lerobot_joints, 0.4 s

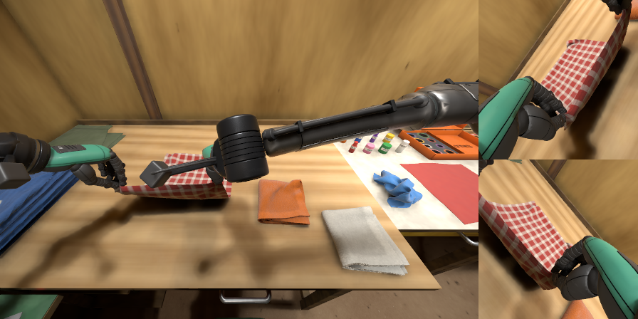R joints 118 27 -100 126 59 -72 87, 421 55 964, 10 4 -99, 93 36 10, 0, tips 15 48 120, 19 58 125, 3 56 124, -12 52 122, -27 54 109. L joints -7 65 33 133 80 -76 1, 416 302 959, 5 -1 -100, -87 49 -5, 0, tips 16 -46 122, 21 -58 127, 3 -52 124, -13 -47 121, -27 -50 109. Torso joints 205. Base. Head 0 32. Camera 165 0 1261, 75 0 -66, 0 -100 0
{"right_j1.pos": 118.3, "right_j2.pos": 27.0, "right_j3.pos": -99.9, "right_j4.pos": 126.4, "right_j5.pos": 58.8, "right_j6.pos": -72.5, "right_j7.pos": 86.7, "right_grip.pos": 0, "right_thumb_x.pos": 14.7, "right_thumb_y.pos": 48.1, "right_thumb_z.pos": 120.3, "right_index_x.pos": 19.0, "right_index_y.pos": 58.2, "right_index_z.pos": 125.1, "right_middle_x.pos": 3.2, "right_middle_y.pos": 55.6, "right_middle_z.pos": 124.0, "right_ring_x.pos": -12.2, "right_ring_y.pos": 52.0, "right_ring_z.pos": 121.5, "right_little_x.pos": -27.4, "right_little_y.pos": 53.7, "right_little_z.pos": 109.1, "left_j1.pos": -7.4, "left_j2.pos": 65.4, "left_j3.pos": 33.0, "left_j4.pos": 132.9, "left_j5.pos": 80.1, "left_j6.pos": -76.0, "left_j7.pos": 0.6, "left_grip.pos": 0, "left_thumb_x.pos": 16.0, "left_thumb_y.pos": -46.1, "left_thumb_z.pos": 121.7, "left_index_x.pos": 20.7, "left_index_y.pos": -58.4, "left_index_z.pos": 127.0, "left_middle_x.pos": 3.3, "left_middle_y.pos": -52.3, "left_middle_z.pos": 124.2, "left_ring_x.pos": -12.8, "left_ring_y.pos": -47.0, "left_ring_z.pos": 121.2, "left_little_x.pos": -27.5, "left_little_y.pos": -49.7, "left_little_z.pos": 109.4, "t1.pos": 205.4, "forward.pos": 0.0, "left.pos": 0.0, "turn_left.pos": 0.0, "pan.pos": 0.1, "tilt.pos": 31.6}

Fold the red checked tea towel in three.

{"right_j1.pos": 116.7, "right_j2.pos": 26.4, "right_j3.pos": -100.7, "right_j4.pos": 128.3, "right_j5.pos": 58.6, "right_j6.pos": -73.1, "right_j7.pos": 87.9, "right_grip.pos": 0, "right_thumb_x.pos": 19.2, "right_thumb_y.pos": 69.2, "right_thumb_z.pos": 108.5, "right_index_x.pos": 19.5, "right_index_y.pos": 39.2, "right_index_z.pos": 117.0, "right_middle_x.pos": 4.4, "right_middle_y.pos": 48.8, "right_middle_z.pos": 121.0, "right_ring_x.pos": -12.2, "right_ring_y.pos": 52.7, "right_ring_z.pos": 121.6, "right_little_x.pos": -27.4, "right_little_y.pos": 53.6, "right_little_z.pos": 109.1, "left_j1.pos": -10.4, "left_j2.pos": 62.6, "left_j3.pos": 34.3, "left_j4.pos": 134.3, "left_j5.pos": 80.2, "left_j6.pos": -78.8, "left_j7.pos": -2.4, "left_grip.pos": 0, "left_thumb_x.pos": 19.6, "left_thumb_y.pos": -71.6, "left_thumb_z.pos": 107.6, "left_index_x.pos": 19.5, "left_index_y.pos": -33.5, "left_index_z.pos": 116.3, "left_middle_x.pos": 4.9, "left_middle_y.pos": -45.4, "left_middle_z.pos": 121.0, "left_ring_x.pos": -12.8, "left_ring_y.pos": -47.0, "left_ring_z.pos": 121.2, "left_little_x.pos": -27.5, "left_little_y.pos": -50.1, "left_little_z.pos": 109.4, "t1.pos": 205.5, "forward.pos": 0.1, "left.pos": 0.2, "turn_left.pos": 0.0, "pan.pos": 0.0, "tilt.pos": 31.7}
